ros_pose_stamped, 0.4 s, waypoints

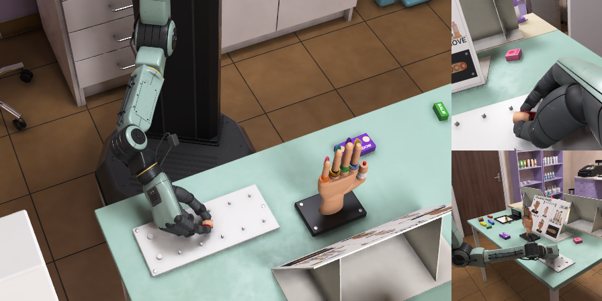R 622 201 32, -8 74 -67, 99 10 0, 5, tips 20 38 148, 21 72 150, 8 53 83, -13 48 74. Base. Camera 1562 367 1562, -60 -8 -79, -14 99 1
pose: {position: {x: 0.6215, y: 0.2015, z: 0.0321}, orientation: {x: -0.613, y: -0.677, z: -0.273, w: 0.303}}
gripper: {position: 0.0053}
thumb: {thumb_x: 0.0198, thumb_y: 0.0380, thumb_z: 0.1484}
index: {index_x: 0.0213, index_y: 0.0718, index_z: 0.1503}
middle: {middle_x: 0.0082, middle_y: 0.0530, middle_z: 0.0828}
ring: {ring_x: -0.0131, ring_y: 0.0484, ring_z: 0.0739}
base: {forward: 0.0000, left: 0.0000, turn_left: 0.000}

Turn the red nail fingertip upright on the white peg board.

pose: {position: {x: 0.6224, y: 0.2017, z: 0.0585}, orientation: {x: -0.612, y: -0.677, z: -0.273, w: 0.303}}
gripper: {position: 0.0000}
thumb: {thumb_x: 0.0208, thumb_y: 0.0430, thumb_z: 0.1473}
index: {index_x: 0.0222, index_y: 0.0657, index_z: 0.1482}
middle: {middle_x: 0.0082, middle_y: 0.0530, middle_z: 0.0788}
ring: {ring_x: -0.0132, ring_y: 0.0497, ring_z: 0.0700}
